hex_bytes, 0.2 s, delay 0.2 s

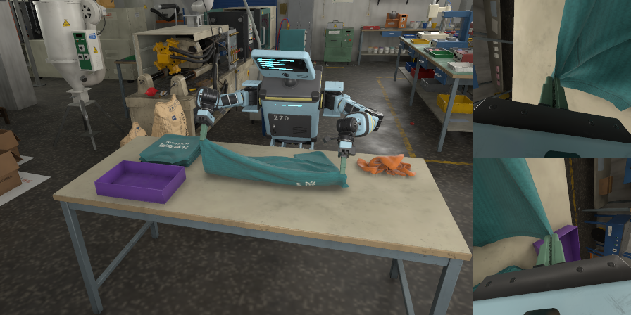R -174 575 1437, -16 79 -59, -21 -61 -76, 2. L 433 683 1275, -17 80 -57, 21 60 77, 2. Base. Camera 788, -1 43 90, 100 3 0

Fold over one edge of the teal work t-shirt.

7FD85790C7997EE813FB37FD7DE8EA800800800FF5800800800
